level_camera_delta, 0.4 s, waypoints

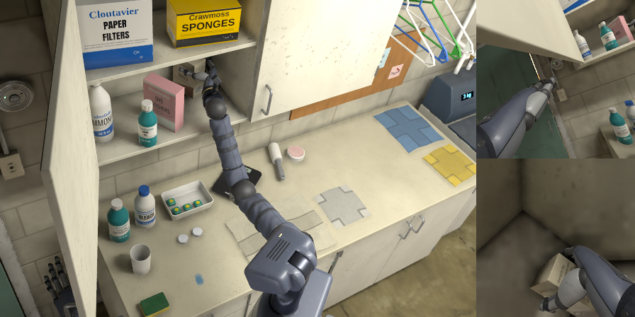R -49 1092 1469, -80 -5 59, 59 -3 80, 85, tips 15 -3 124, 21 96 125, 4 98 125, -12 98 122, -28 96 106. L -314 1348 717, -16 66 73, 48 70 -53, 30, tips 56 -104 74, 27 -144 97, 5 -153 102, -18 -145 97, -40 -122 85. Camera 1793, 8 73 68, 99 -11 0

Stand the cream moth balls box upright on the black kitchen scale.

R500500500500500500485t500508500i500492500m500492500r500492500l500500500 L500500500t500500500i500500500m500500500r500500500l500500500
